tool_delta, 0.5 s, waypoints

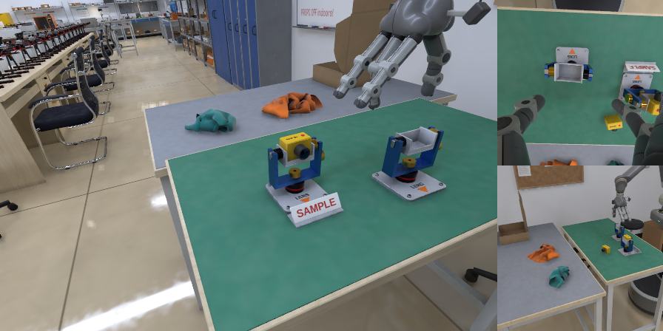R 290 179 532, -1 100 1, -94 0 -35, 111, tips 0 -70 176, 30 125 157, 0 64 178, -30 124 157. Camera 384, -4 52 85, 100 8 0

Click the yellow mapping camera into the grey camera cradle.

R390589517500501482472t500514500i500500500m500485500r500500500
